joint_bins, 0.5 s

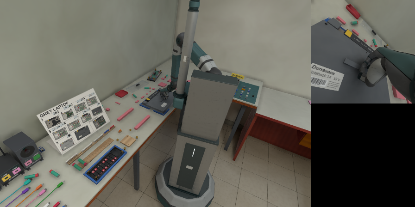R joints -54 58 125 -38 -8, 309 356 836, 5 -6 -100, 50 86 -3, 0, tips 17 40 106, 20 51 106, 6 43 74. Torso joints 772. Base. Camera -998 53 1737, 78 23 -58, 32 -95 5

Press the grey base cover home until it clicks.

127 136 123 125 128 0 129 133 126 129 125 126 128 128 124 127 128 128 128
